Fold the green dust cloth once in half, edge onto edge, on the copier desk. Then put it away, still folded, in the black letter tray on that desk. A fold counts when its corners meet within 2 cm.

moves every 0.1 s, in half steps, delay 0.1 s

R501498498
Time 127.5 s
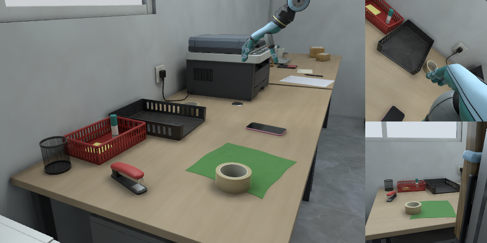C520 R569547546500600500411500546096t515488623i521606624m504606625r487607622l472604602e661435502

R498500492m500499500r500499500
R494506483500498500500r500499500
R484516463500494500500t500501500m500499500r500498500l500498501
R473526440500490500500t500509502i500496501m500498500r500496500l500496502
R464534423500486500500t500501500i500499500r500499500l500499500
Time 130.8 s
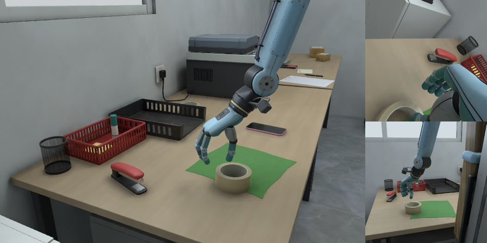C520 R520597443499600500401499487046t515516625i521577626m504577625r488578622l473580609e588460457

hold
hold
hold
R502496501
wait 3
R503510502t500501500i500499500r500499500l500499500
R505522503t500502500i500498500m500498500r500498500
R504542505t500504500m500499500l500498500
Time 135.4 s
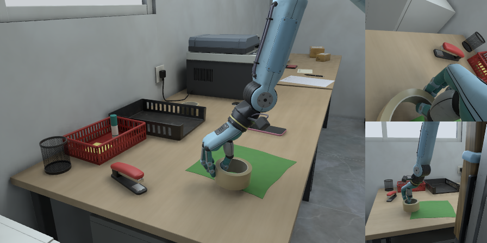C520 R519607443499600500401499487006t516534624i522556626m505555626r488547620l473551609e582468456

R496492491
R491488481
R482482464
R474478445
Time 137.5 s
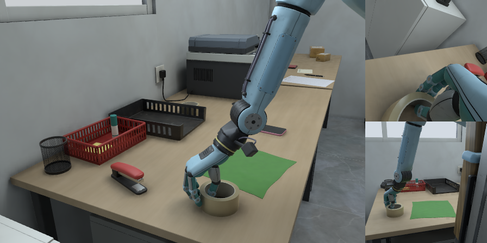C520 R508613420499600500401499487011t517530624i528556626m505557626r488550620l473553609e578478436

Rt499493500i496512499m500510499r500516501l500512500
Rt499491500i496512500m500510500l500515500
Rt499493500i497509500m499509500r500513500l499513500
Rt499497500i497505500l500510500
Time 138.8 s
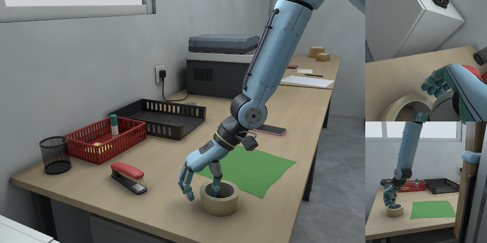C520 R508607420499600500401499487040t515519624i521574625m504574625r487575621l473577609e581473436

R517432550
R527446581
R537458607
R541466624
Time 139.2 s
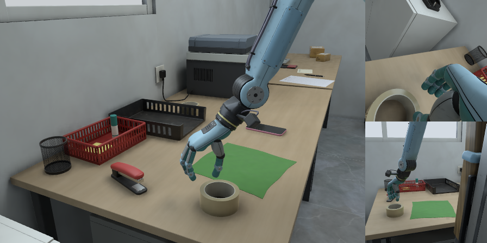C520 R512597433499600500401499487042t515518624i521576625m504576625r487576621l472578609e586465446

R545468628
R546472631
R546476631t500498500i500501500m500501500r500501500l500501500
R545484633
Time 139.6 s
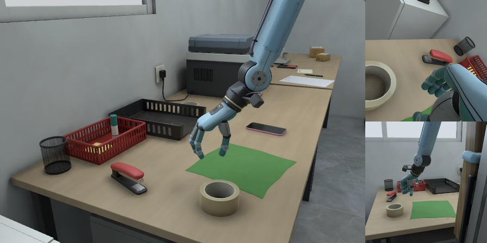C520 R518594452498600500401498487043t515518624i521576625m504576625r487576621l472578609e590459465

R547490634i500502500m500502500r500502500l500502500
R547496634t500498500
R547502634500502500500i500502500m500502500r500502500l500502500
R547504634t501498500i500502500m500502500r500502500l500502500
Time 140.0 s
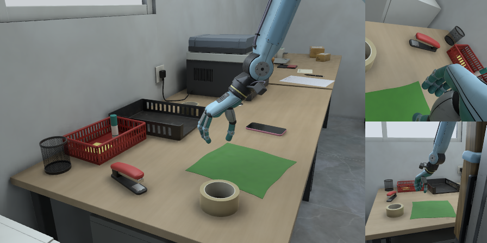C520 R525593474499600500401499487047t514516624i521578625m504578625r487578621l472580610e595457485

R547506634
R547506634t500497500i500502500m500502500r500503500l500502500
R545506633t500498500r500502500
R545504626500502500500t500497500i500503500m500502500r500503500l500503500
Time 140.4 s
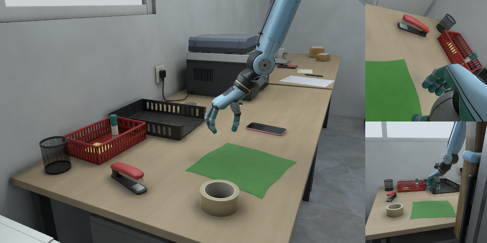C520 R532594495499600500401499488052t515513624i521580625m504580625r487581621l472583610e602458504

R541502617t500499500i500502500r500501500l500501500
R533502591t500498500m500502500r500501500l500502500
R523502564
R514500536
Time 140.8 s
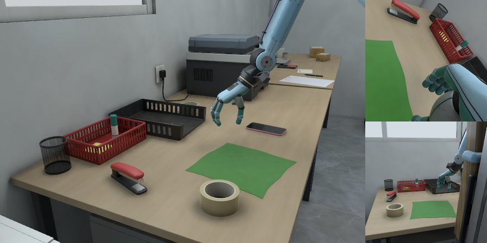C520 R537595511499600500401499488055t515512624i521582625m503582625r487582621l472585610e611461518

hold
hold
hold
hold
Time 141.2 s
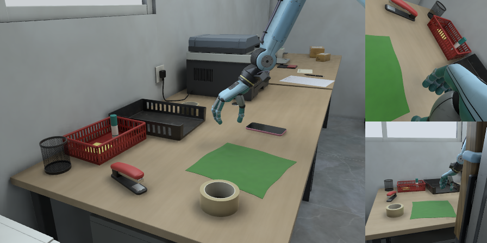C520 R538595514499600500401499488056t515511624i521582625m503582625r487582621l472585610e613461520

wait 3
R500498496
hold
R500498496
hold
hold
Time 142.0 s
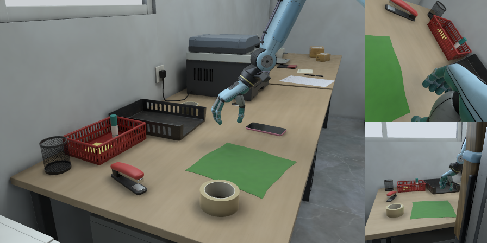C520 R538595513499600500401499488056t515511624i521582625m503582625r487582621l472585610e612461520

R502506492
R503516483
R506536471
R506554462
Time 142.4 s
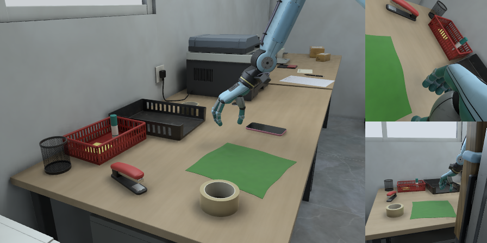C520 R538599510499600500401499488056t515511624i521582625m503582625r487582621l472585610e610462518

R507570469
R506576478
R504566489
R503550495
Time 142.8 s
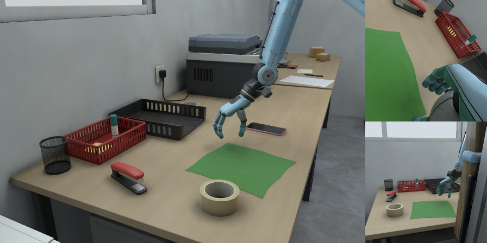C520 R539609507499600500401499488056t515511624i521582625m503582625r487582621l472585610e600469516

R501528498
hold
hold
hold
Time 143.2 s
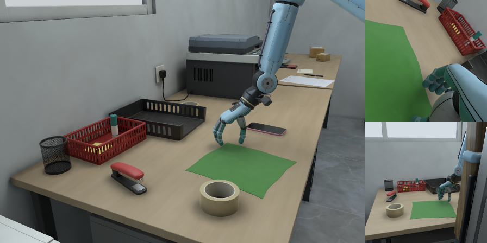C520 R539613507499600500401499488056t515511624i521582625m503582625r487582621l472585610e597472516

hold
R501500498
R501502498
R501506498
R501508498
R501510498
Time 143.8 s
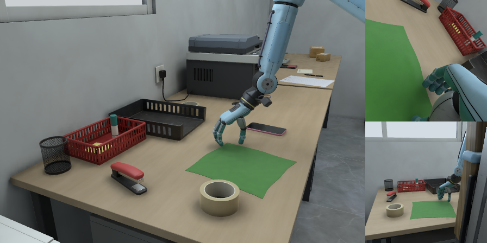C520 R539614507499600500401499488056t515511624i521582625m503582625r487582621l472585610e597473517

R501510498
R501510498
R503510499
R502510501
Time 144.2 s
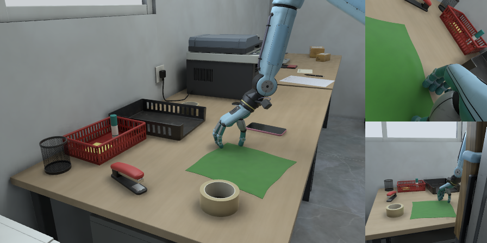C520 R539616507499600500401499488056t515511624i521582625m503582625r487582621l472585610e595474517

R502510501
R501498498
hold
Rm501500500
